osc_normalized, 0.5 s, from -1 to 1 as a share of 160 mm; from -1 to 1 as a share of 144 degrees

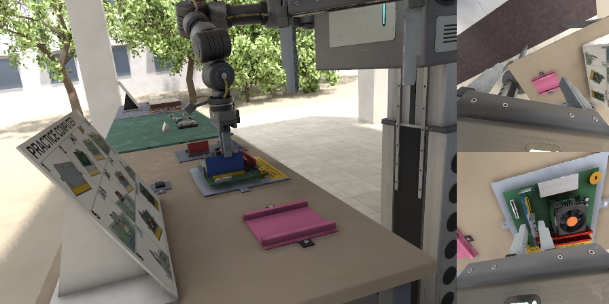R 453 -169 92, 0 0 -100, -14 -99 0, 22. L 511 370 302, 0 0 -100, 69 -73 0, 110. Base. Camera 779 663 334, -36 -90 -26, -91 40 -11

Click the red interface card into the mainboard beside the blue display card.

[-0.012, -0.318, 0.239, 0.000, 0.000, 0.000, 0.61, 0.000, 0.000, 0.000, 0.000, 0.000, 0.000, -1.00, 0.000, 0.000, 0.000]
